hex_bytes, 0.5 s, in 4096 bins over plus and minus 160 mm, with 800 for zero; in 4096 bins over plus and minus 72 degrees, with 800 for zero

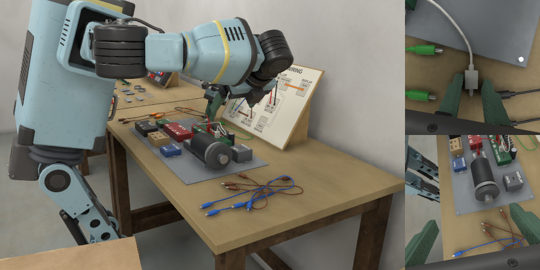R 78 264 915, -32 72 62, 89 1 46, 100. L 27 503 1546, -30 94 -17, -50 -1 86, 27. Base. Camera 518, 0 35 94, 100 0 0

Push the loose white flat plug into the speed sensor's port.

80080080080080080016582880469C7E77E284EC1B800800800
